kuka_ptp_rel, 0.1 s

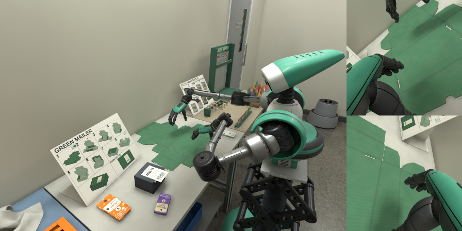R joints 78 25 -61 56 89 -69 -42, 645 -102 115, 1 0 -100, 42 91 0, 96, tips 15 -12 123, 21 106 124, 4 106 125, -13 107 122, -28 104 102. L joints 65 36 -75 132 25 -96 79, 409 20 102, 11 -2 -99, -99 8 -11, 96, tips 15 12 123, 21 -106 124, 4 -106 125, -13 -107 122, -28 -104 102. Torso joints 266. Base. Camera 54 990 758, 46 -78 -43, -86 -50 -1

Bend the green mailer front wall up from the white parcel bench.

R: PTP_REL {A1 -0.03, A2 -0.03, A3 -0.01, A4 -0.06, A5 0.00, A6 0.03, A7 -0.04}
L: PTP_REL {A1 0.25, A2 -0.10, A3 -0.60, A4 -0.06, A5 -0.11, A6 0.11, A7 0.46}
